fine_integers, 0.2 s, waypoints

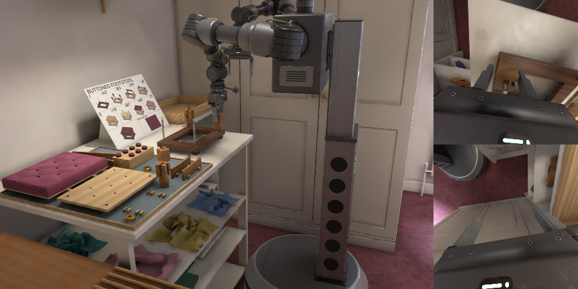R 429 -401 253, 0 0 -100, 100 -1 0, 110. L 431 -64 99, 0 0 -100, 11 99 0, 52. Base. Camera -171 1551 575, 34 -88 -33, -94 -35 -3
42912,-40070,25308,22367,22048,-90,11000,43117,-6387,9944,-1690,-31344,-20,5181,0,0,0

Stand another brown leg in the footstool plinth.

42903,-40067,25314,22367,22046,-92,11000,43147,-6371,11711,-1691,-31341,-26,5981,-13,0,3
